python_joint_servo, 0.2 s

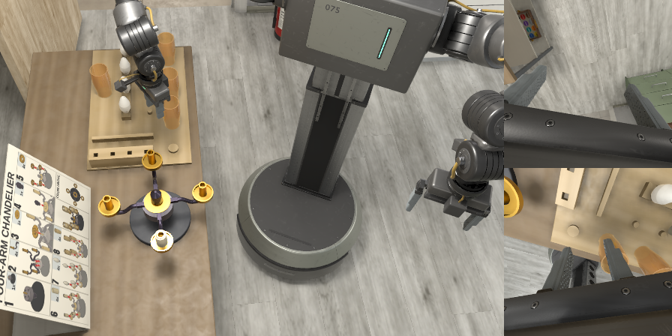R joints 101 83 -122 130 -73 -13 -14, 302 -477 183, 1 0 -100, -52 -85 0, 43. L joints 133 34 -123 105 -75 32 155, 506 291 444, 0 0 -100, 0 100 0, 110. Torso joints 898. Base. Camera 1109 33 1369, -52 -13 -85, -34 94 6
right.servo_j([1.764, 1.457, -2.125, 2.272, -1.268, -0.221, -0.248])
right.gripper.move(0.043)
left.servo_j([2.324, 0.597, -2.153, 1.835, -1.303, 0.554, 2.702])
left.gripper.move(0.110)
torso.move(0.898)
base.move(0.000, 0.000, 0.000)

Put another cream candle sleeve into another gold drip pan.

right.servo_j([1.747, 1.633, -2.112, 2.276, -1.297, -0.241, -0.374])
left.servo_j([2.324, 0.597, -2.153, 1.834, -1.303, 0.553, 2.701])
